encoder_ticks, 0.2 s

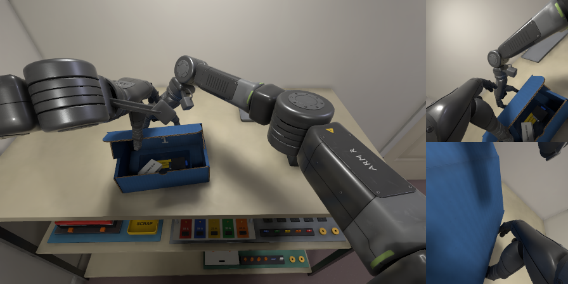R joints 88 6 -87 40 114 -64 -58, 621 23 57, 0 -1 -100, 11 99 -1, 80, tips 18 0 124, 24 95 126, 6 95 125, -10 40 66, -21 39 59. L joints 105 35 -87 121 52 -77 69, 492 43 220, 27 -1 -96, -90 35 -25, 96, tips 15 16 121, 24 -106 124, 7 -106 125, -10 -40 67, -21 -39 60. Torso joints 238. Base. Head -13 42. Camera 120 -18 526, 66 -16 -73, -22 -98 2
3053,2113,1060,2506,3343,1323,1393,80,18,0,124,24,95,126,6,95,125,-10,40,66,-21,39,59,3238,2446,1064,3426,2635,1171,2829,96,15,16,121,24,-106,124,7,-106,125,-10,-40,67,-21,-39,60,238,0,0,2048,1904,2522

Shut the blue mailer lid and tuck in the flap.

3053,2112,1060,2504,3343,1323,1392,80,15,-1,124,24,95,126,7,95,125,-10,40,66,-21,40,58,3235,2449,1062,3426,2626,1175,2829,91,15,11,123,23,-106,124,7,-106,125,-10,-40,67,-22,-39,59,238,0,0,2048,1904,2522
